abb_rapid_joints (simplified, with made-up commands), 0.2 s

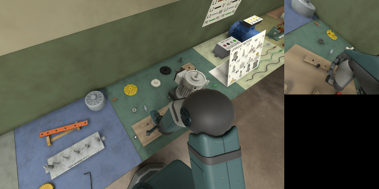R joints -71 46 127 -30 0, 195 443 810, 0 0 -100, 32 95 0, 0, tips 18 36 106, 19 56 108, 7 44 63. Torso joints 671. Base. Head 58 58. Camera -24 232 1609, 28 45 -85, 85 -53 0
MoveAbsJ [-71.1,45.5,127.4,-30.0,0.1], v10, fine, tool0;
g_MoveTo 0.0;
Set_thumb [17.6,36.0,105.7];
Set_index [18.9,55.6,107.9];
Set_middle [6.7,44.4,63.2];
Set_torso [671.5];
Set_base [0.0,0.0,0.0];
Set_head [58.1,58.0];

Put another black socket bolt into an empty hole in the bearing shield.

MoveAbsJ [-70.6,41.7,128.3,-27.0,0.0], v150, fine, tool0;
Set_thumb [18.4,41.6,103.2];
Set_index [19.8,50.3,105.0];
Set_middle [6.7,44.5,63.0];
Set_head [58.0,57.9];
